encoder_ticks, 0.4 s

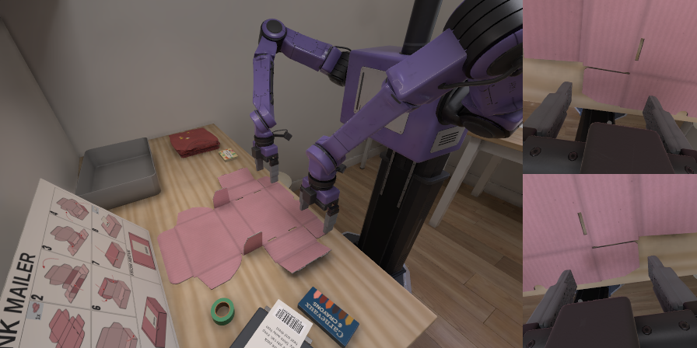R joints 122 35 36 117 -61 -56 70, 429 -168 48, -1 4 -100, 14 -99 -4, 93. L joints 129 15 33 121 -56 -41 93, 390 100 49, 1 -4 -100, 14 -99 4, 93. Torso joints 740. Base. Camera 707 511 550, -29 -77 -57, -92 38 -5
3441,2449,2459,3378,1355,1413,2847,93,3519,2218,2424,3425,1409,1585,3103,93,740,0,0,2048

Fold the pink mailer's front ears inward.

3411,2436,2450,3363,1327,1439,2848,93,3490,2194,2410,3408,1382,1614,3111,93,740,0,0,2048
